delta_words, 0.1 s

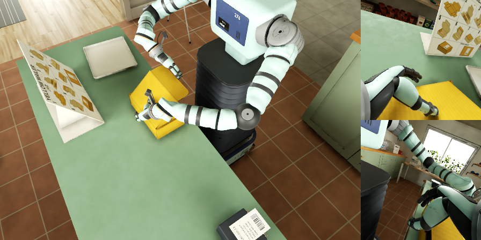R -22 793 793, 46 89 0, 43 -22 -87, 40, tips 13 13 104, 18 65 106, 4 65 105. L -168 856 653, -18 46 87, 67 -59 45, 71, tips 13 2 105, 18 -82 105, 4 -81 105. Base. Camera 1775, -1 83 56, 100 1 0

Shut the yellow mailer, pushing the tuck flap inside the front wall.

R left 1 down 1 open 1t500500500i500500500m500501500 L right 3 away 1 tipright 1 close 1t498499500i500500500m500500500 B500500500
